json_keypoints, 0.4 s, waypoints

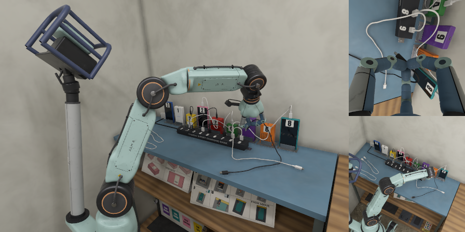R 511 -260 154, 42 18 -89, 88 -33 35, 2, tips 0 -9 130, 8 3 133, -9 3 132. Base. Camera -294 -567 527, 69 64 -34, 65 -75 -11
{"arm": {"points": [460.6, -280.7, 260.8, 501.0, -256.1, 150.0, 520.1, -263.2, 157.5], "thumb": [0.0, -8.6, 130.2], "index": [8.4, 2.9, 132.6], "middle": [-8.6, 3.1, 132.4]}, "base": [0.0, 0.0, 0.000]}

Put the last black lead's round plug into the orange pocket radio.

{"arm": {"points": [510.0, -295.7, 258.8, 589.2, -289.8, 168.3, 603.1, -292.0, 182.5], "thumb": [0.0, -8.9, 130.4], "index": [2.9, 1.8, 129.4], "middle": [-3.5, 2.1, 129.2]}}
